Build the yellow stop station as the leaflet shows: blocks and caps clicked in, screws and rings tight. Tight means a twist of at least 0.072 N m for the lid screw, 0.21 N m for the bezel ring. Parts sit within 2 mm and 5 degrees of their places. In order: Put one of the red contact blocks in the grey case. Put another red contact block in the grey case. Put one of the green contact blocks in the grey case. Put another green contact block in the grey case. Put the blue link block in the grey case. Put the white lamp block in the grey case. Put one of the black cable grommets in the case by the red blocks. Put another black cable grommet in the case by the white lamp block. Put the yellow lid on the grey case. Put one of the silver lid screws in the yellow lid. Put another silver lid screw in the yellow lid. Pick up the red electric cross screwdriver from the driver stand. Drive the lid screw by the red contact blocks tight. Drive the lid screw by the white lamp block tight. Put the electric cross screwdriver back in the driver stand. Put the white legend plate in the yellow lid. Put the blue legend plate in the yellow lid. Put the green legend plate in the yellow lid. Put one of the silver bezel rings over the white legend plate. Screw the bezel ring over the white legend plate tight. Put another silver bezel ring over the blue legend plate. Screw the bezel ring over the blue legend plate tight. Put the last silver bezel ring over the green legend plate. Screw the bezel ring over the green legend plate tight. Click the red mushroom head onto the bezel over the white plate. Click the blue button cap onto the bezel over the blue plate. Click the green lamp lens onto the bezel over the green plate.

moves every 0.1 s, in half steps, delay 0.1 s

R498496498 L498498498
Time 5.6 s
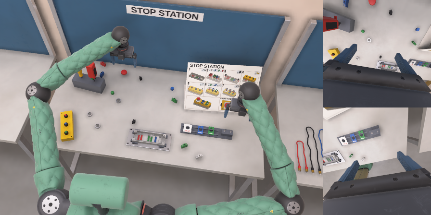C557 R600809438500600500599500484110e640810332 L454808521499600501599501485110e352797460

R498494498 L498494498
R498490498e499492508 L497490496e513498504
R495482497e499484508 L497482496e511490505
R495474497e499476508 L495476497e513484506
R498468498e499470510 L496470499e513478506
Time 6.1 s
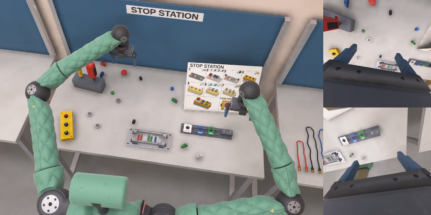C557 R600806437500600500599500485110e640807332 L454805521499600500599501485110e352794460

R498462498e499464510 L498464498e513470506
R498456498e499458508 L498456498e513464506
R498450498e497452508 L497450496e515460504
R496444499e496454513 L497446496e517460504
R495446497e498458514 L498448498e517462506
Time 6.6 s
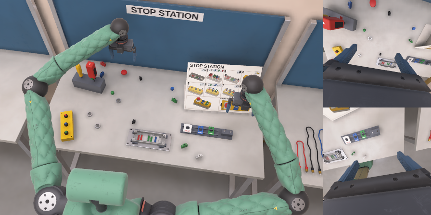C557 R600794438500600500599500485110e640795332 L454793521499600500599501485110e352782460

R498452498e500456512 L498450498e515462506
R498454498e499454508 L498454498e515462506
R498452498e497454508 L498454498e513462504
R497456496e499458510 L497458496e513464504
R497458496e499458510 L495458497e513466506
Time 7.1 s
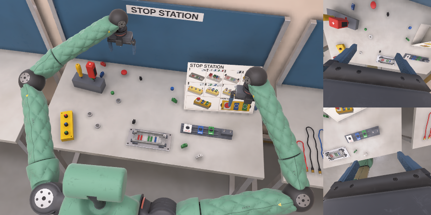C557 R600782438500600500599500485110e640784332 L454781521499600500599501485110e352770460

R496450499e497452510 L498452498e515460506
R496452499e497454510 L498454498e515460506
R497454496e499456510 L497456496e515462506
R497452496e497454510 L496452499e515462506
R496454499e497456510 L498454498e515464506
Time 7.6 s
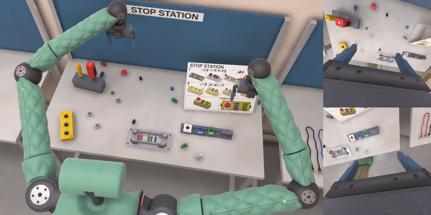C557 R600770438500600500599500484110e640772332 L454769521499600500599501485110e352758460

R496456499e497458510 L497458496e515464506
R498456498e497458510 L497458496e515464506
R497458496e499460510 L496458499e515466506
R497454496e497456510 L496456499e515464506
R496454499e498454512 L497454496e515464506
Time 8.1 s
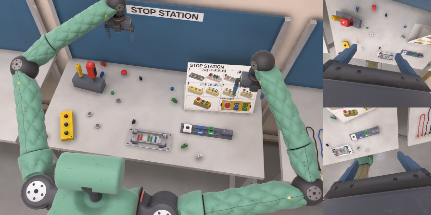C557 R600758438500600500599500484110e640760332 L454758521499600500599501485110e352747460

R496454499e498456512 L497454496e517464506
R496454499e498456512 L498456498e517464506
R497456496e499458510 L498460498e515466506
R497458496e499458510 L495458497e515464506
R498456498e498456512 L495454497e515462506
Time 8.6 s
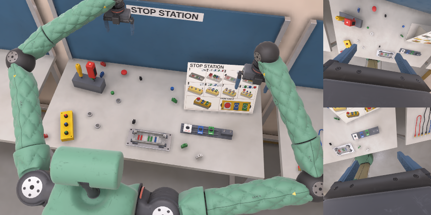C557 R600747438500600500599500484110e640749332 L454747521499600500599501485110e352736460

R496454499e498454512 L497454496e517462506
R495454497e498456512 L498456498e517464506
R495456497e498458512 L496458499e517466506
R496458499e498458512 L496458499e517466506
R496460499e498460512 L497460496e517468506
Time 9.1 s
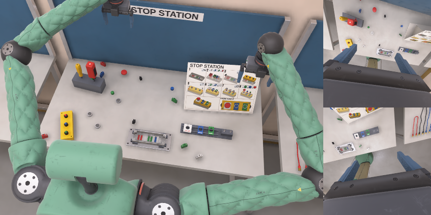C557 R600736438500600500599500484110e640738332 L454736521499600500599501485110e352725460

R497460496e500462512 L497460496e517468508
R497456496e500458512 L497458496e517466508
R497452496e498452512 L495454497e517462506
R495454497e498456512 L495456497e517464506
R495458497e498458512 L495458497e517466506
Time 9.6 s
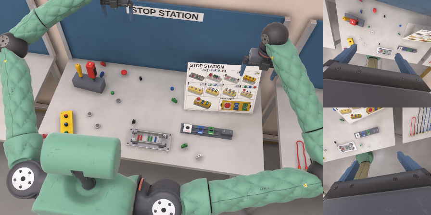C557 R600725438500600500599500484110e640727332 L454725521499600500599501485110e352714460

R496464499e499460510 L498464498e517470508
R496470499e499464510 L498472498e515474508
R496478499e499474510 L498480498e515482506
R497484496e498484512 L496486499e517490506
L495490497
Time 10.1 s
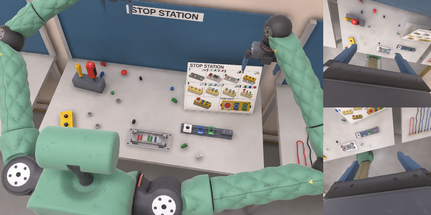C557 R600719438500600500599500484110e640720331 L455719521499600500599501485110e351707460

hold
R496494499
hold
hold
B500500499
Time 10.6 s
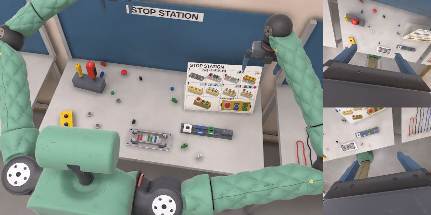C557 R600719438500600500599500484110e640720331 L454718521499600500599501485110e351707460

B499503492
B497509479
B496516464
B495522451
B494526441
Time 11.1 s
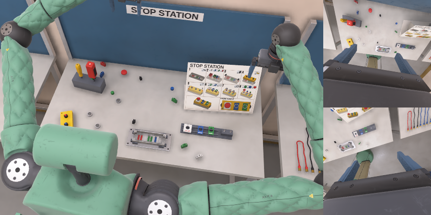C557 R607719420500600500597500474110e635720310 L470718518499600500597501475110e360707468

B493529434
B493531429
B493531428
B493528435
B494525442
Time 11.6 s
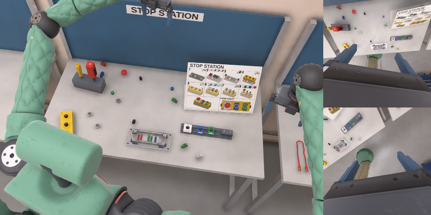C557 R613719376500600500587500451110e612720262 L506718505499600501587501451110e388707484

B495521452
B496515465
B498508479
hold
hold
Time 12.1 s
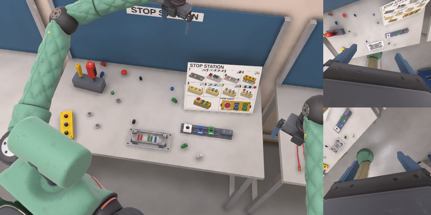C557 R612719356500600500581500441110e599720243 L520718496499600501581501442110e401707489

hold
hold
hold
L467516493500496498460e484502504 B500500500
R494496499 L442538488500492498460e455514512
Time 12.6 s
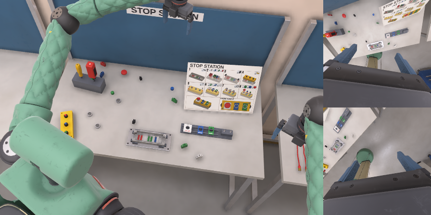C557 R612719356500600500581500441110e599720243 L519720496500600501582501442110e398706490

L423554487500490500460e438530517
L417560484500488500460
L415562484500488500478
L415562482498486500500
L416560480498486500500
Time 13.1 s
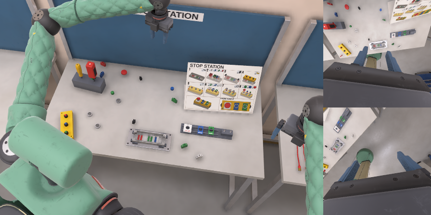C557 R612719356500600500581500441110e599720243 L497736491500600501588501452052e374715494

L412558480498488500500
L410556481500488500500
L409560483500486500500e423532497
L409564485498486500500
L411562485498486500500
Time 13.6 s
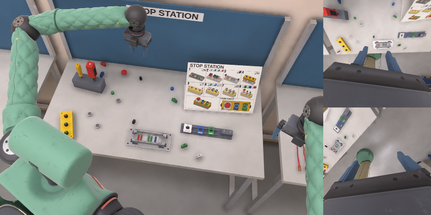C557 R612719356500600500581500441110e599720243 L474754486500600501593500463052e349725493

L415562484498486500500
L413562484500488500500
L413562484500488500500
L409564483498486500500e417530473
L413560482498486500500
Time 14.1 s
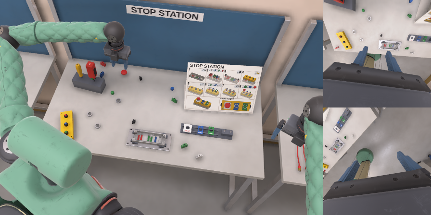C557 R612719356500600500581500441110e599720243 L451772482500600501597500475052e325734486

L410560481500486502500
L411562483500488500500
L413562484500488500500
L413562482500486500500
L414562480500486500500
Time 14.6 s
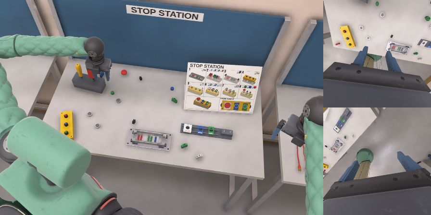C557 R612719356500600500581500441110e599720243 L427789477500600501599500488052e300742474

L414560480500488500500
L414564480498488500500
L416562476498486500500
L420560475500486500500
L418558477500486500500
